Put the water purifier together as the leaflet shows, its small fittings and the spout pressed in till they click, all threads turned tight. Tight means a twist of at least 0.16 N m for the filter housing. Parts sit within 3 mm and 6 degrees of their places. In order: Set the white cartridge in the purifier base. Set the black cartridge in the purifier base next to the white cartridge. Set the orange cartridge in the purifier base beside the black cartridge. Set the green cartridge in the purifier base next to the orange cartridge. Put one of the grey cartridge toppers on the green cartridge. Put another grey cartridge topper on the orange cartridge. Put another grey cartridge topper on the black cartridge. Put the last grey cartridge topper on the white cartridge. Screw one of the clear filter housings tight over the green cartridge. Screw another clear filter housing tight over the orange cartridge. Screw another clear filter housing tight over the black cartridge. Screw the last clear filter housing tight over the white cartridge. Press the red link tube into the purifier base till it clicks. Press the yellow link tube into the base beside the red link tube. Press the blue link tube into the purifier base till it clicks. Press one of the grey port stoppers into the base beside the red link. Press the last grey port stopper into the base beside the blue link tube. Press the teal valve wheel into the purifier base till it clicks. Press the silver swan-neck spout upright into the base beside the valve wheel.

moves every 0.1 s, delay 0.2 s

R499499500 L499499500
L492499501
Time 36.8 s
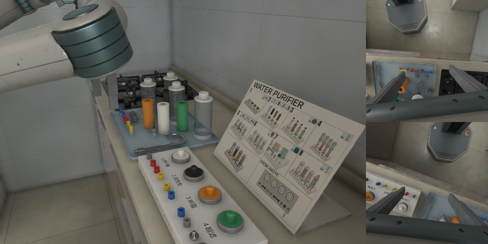C524 R439570454500600500443500582128e461515373 L400555554500600500443500582128e323502587

L482499504
L467499508
L453499512
L443499514
L437499515e443509513
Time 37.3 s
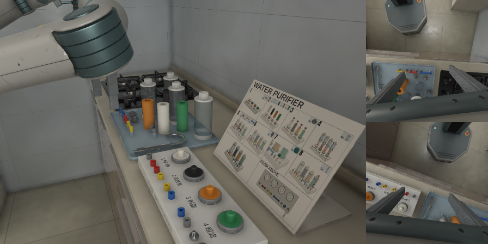C524 R439570454500600500443500582128e461515373 L392555556500600500443500582128e315503590

L435499516
L435500516
L434500516
L434499516
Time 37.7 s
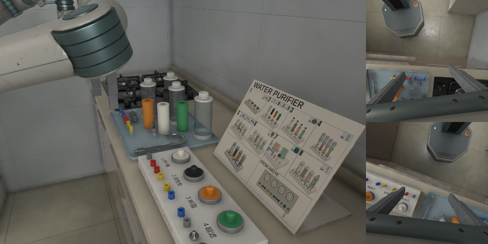C524 R439570454500600500443500582128e461515373 L375555561501600500443500582128e296506594

L434499516
L434499516e438519497
L437500515
L440500514
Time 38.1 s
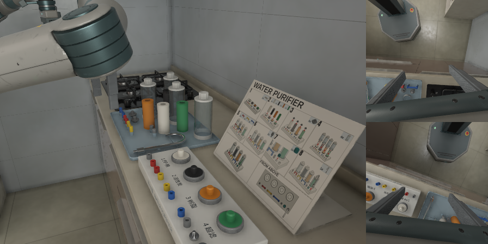C524 R439570454500600500443500582128e461515373 L351555567501600500443500582128e275513595

L448500512
L458499510
L471499506
L484499503
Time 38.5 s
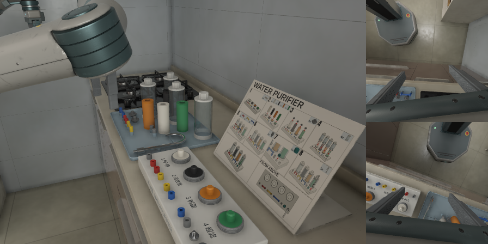C524 R439570454500600500443500582128e461515373 L336555571501600500443500582128e258520592

hold
hold
hold
hold
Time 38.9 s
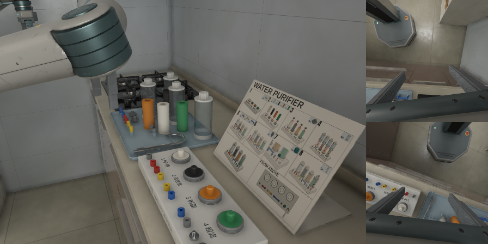C524 R439570454500600500443500582128e461515373 L330555572500600500443500582128e255522592

hold
hold
L499498498
hold
hold
L499498498
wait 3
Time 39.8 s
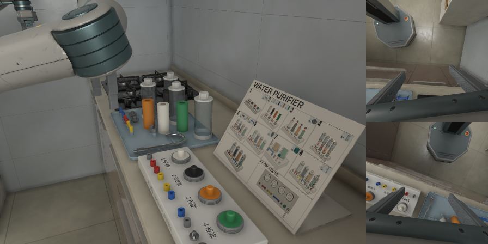C524 R439570454500600500443500582128e461515373 L330554572500600500443500582128e255521592

hold
R499495498e500497500 L499495499e501495500
R499489498e500490500 L499488499e501488500
R499480498e500482501 L500480499e501480500
R499472499e500475501 L500472498e502474500
R500469499e500473502 L500469498e503473501
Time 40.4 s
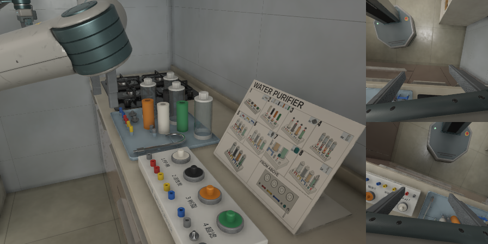C524 R439567454500600500443500582128e461512373 L330552572500600500443500582128e255519591

R500468499e500472502 L499468499e503472501
R500470499e500473501 L499470499e502472501
R499471499e500473501 L499471499e501472500
R499473499e500475501 L500473498e501474500
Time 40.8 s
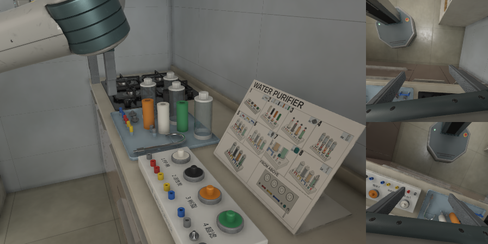C524 R439556454500600500443500582128e461503373 L330541572500600500443500582128e255510591

R499476499e501478501 L500476498e501476501
R500475499e501476501 L500474499e502475501
R500474499e501474501 L499473499e501473501
R500471499e500472501 L499470499e501471500
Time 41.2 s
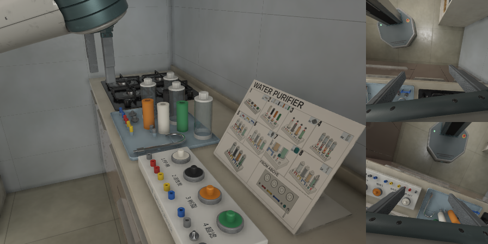C524 R439549454500600500443500582128e461495373 L330534572500600500443500582128e255502591

R499474498e500474501 L499473498e501473500
R499475498e500476501 L499475498e501475500
R499478498e501478501 L500478499e501477501
R500482499e501480501 L500482499e500479501
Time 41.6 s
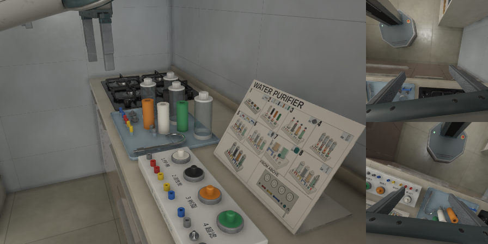C524 R439541454500600500443500582128e461487373 L330526572500600500443500582128e255493591

hold
hold
hold
hold
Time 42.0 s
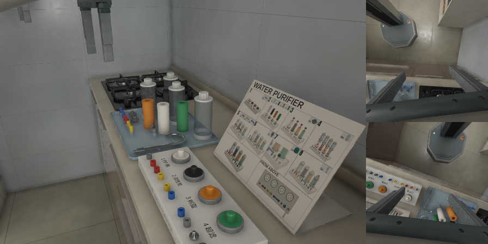C524 R439537454500600500443500582128e461482373 L330521572500600500443500582128e255488591

hold
B503503498
B509509495
B518518490
B527527485
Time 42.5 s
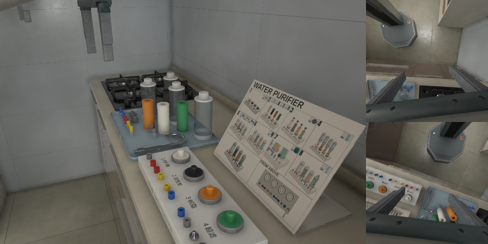C524 R439537454500600500444500583128e461481374 L331521573500600500444500583128e256488594

B535534481
R499500504 B540540478
B544543475
B547546473
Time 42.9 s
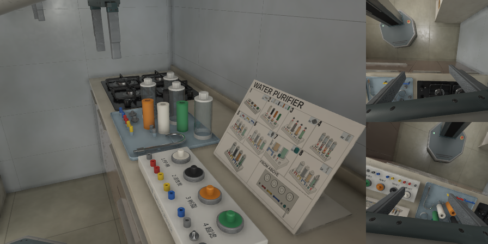C524 R445537467500600500448500586128e462482385 L343521591500600500448500586128e269488615

B548546473
B547546473
B544543475
B540539477
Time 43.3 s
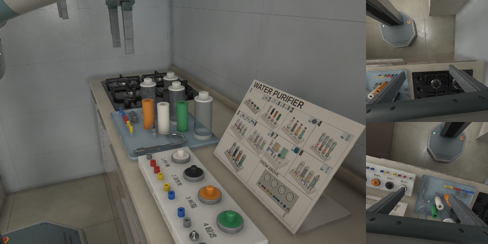C524 R452537484500600500455500589128e463482400 L361521616500600500455500589128e289488645

B534533481
B527527484
B519519489
B510510494
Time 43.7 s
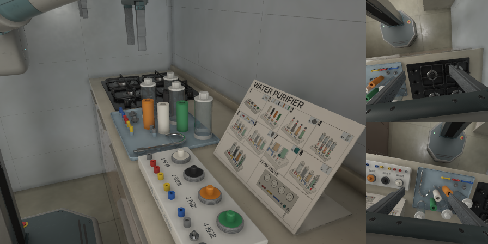C524 R460537497500600500461500592128e465481411 L377522634500600500461500592128e306488666

hold
hold
hold
hold
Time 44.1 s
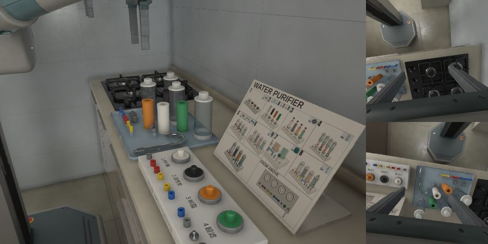C524 R460537497500600500462500592128e465481413 L378521635500600500462500592128e309488670

hold
hold
hold
hold
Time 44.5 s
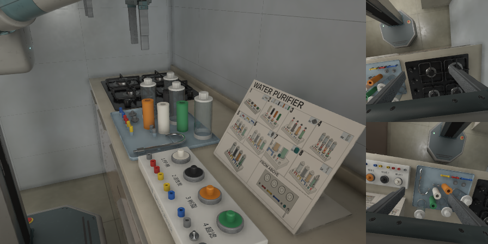C524 R461537498500600500462500592128e466481414 L379522636500600500461500592128e309488670

hold
R499489499500500500460
R500480500500500500460
R501473503500500500460
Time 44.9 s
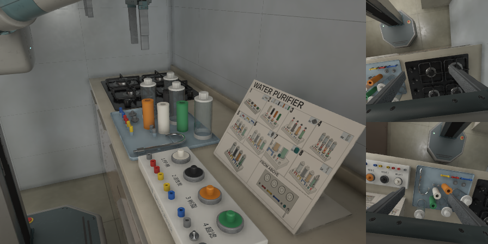C524 R461536497500600500462500592117e465481414 L378521635500600500461500592128e309488670

R502476506500500500480
R504491510
R507509514
R510530519e510512518
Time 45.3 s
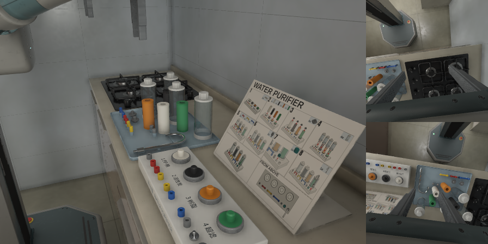C524 R461529499500600500462500592068e466478416 L378521636500600500461500592128e309488670

R511544524
R513554526
R513558528
R513560528
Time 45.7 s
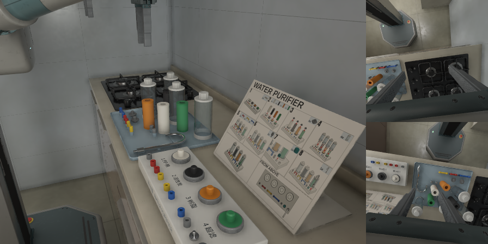C524 R465541507499600499462500592068e469483422 L378521636500600500461500592128e309488670

R513560529501500499500e513533528
R513561528e511531528
R513560528
R513561528
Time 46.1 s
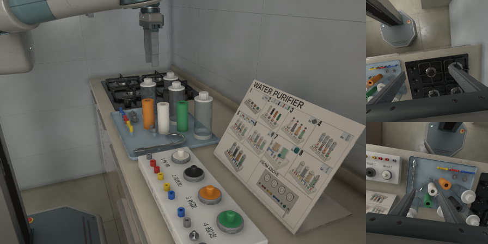C524 R469560516499600499462500592068e473493431 L378521636500600500461500592128e309488670

R513561527
R510560522
R508556516
R505547510
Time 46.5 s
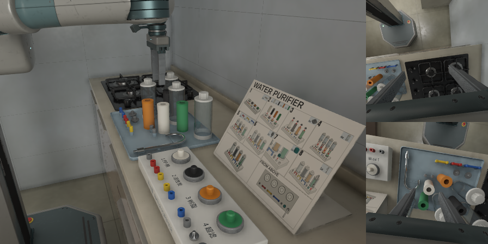C524 R474582526499600499462500592068e476504440 L378521636500600500461500592128e309488670

R503535505
R501521502
hold
R499503500
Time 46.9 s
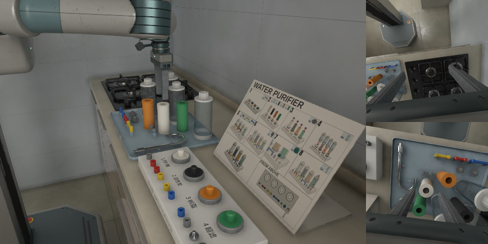C524 R475593528500600500462500592068e476512444 L378521636500600500461500592128e309488670

hold
hold
hold
hold
hold
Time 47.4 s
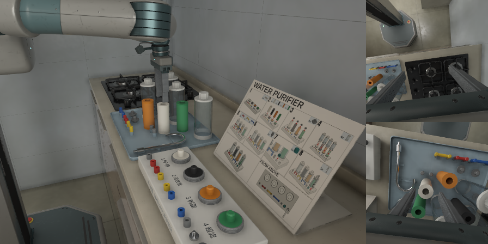C524 R475594528500600500462500592068e476513444 L378521636500600500461500592128e309488670

R499498497
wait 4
R501508498500501500500
R502517497
R502527497
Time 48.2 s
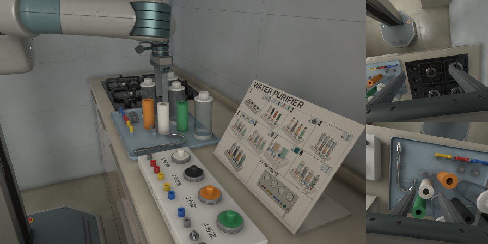C524 R475594528500600500462500592068e476513443 L378521636500600500461500592128e309488670

R501532497e499516503
R500532498
R499530498
R499522499
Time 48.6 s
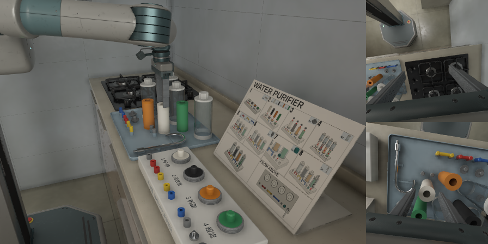C524 R476602527500600500462500593068e476517444 L378521636500600500461500592128e309488670

R500515499
R500508499
R500504499
hold
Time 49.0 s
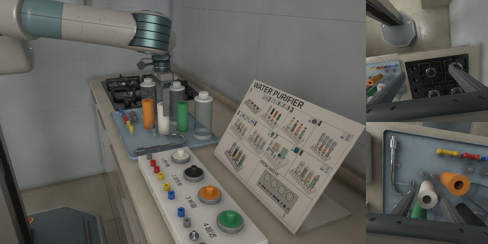C524 R476609527500600500462500593068e475521445 L378521636500600500461500592128e309488670

R499500499500500499474
hold
hold
hold
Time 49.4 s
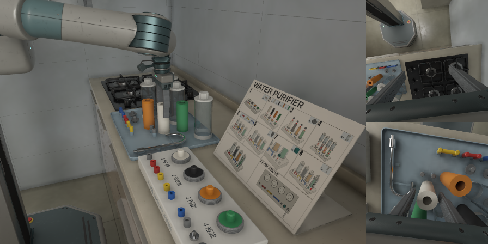C524 R476610527500600500462500593048e475521445 L378521636500600500461500592128e309488670

hold
hold
R500489498
R500477497
R501463495
